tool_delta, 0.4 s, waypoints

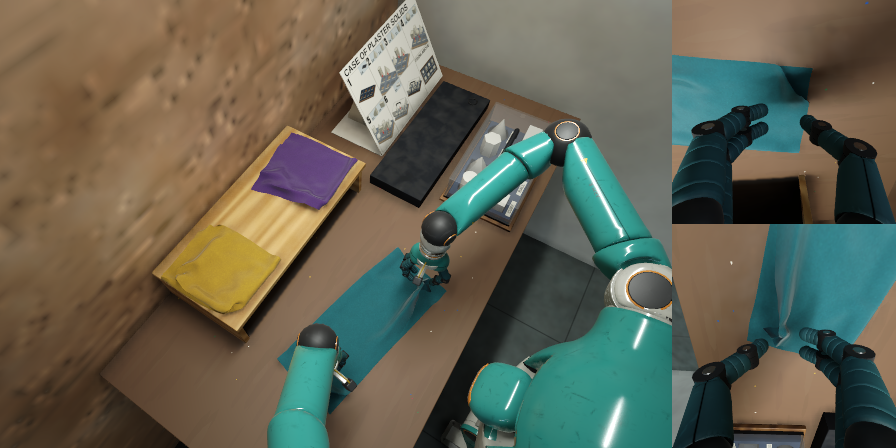R 179 1042 463, -2 100 -1, -90 -1 43, 34, tips 0 -26 146, 12 25 147, -12 25 147. L -60 1020 225, 0 100 0, -68 0 -73, 35, tips 0 27 145, 12 -25 146, -12 -25 147. Base. Camera 1121, -3 86 51, 100 4 0

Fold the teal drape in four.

R506495519499500448500t500500500i500500500m500501500 L500500500500500500501t500500500i500500500m500500500 B500500500
